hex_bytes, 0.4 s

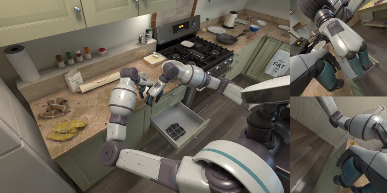R 93 769 717, -5 100 6, -80 -1 -60, 33, tips 21 31 153, 30 84 155, 6 85 154. L 38 766 783, 0 100 1, -81 1 -59, 34, tips 21 -31 153, 30 -85 154, 6 -85 154. Base. Camera 1796, 3 71 71, 100 -4 0

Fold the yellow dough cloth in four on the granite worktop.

800800800800800800B7D800800800800800800800800800800800800800800800B7980080080080080080080080080091FB6980A
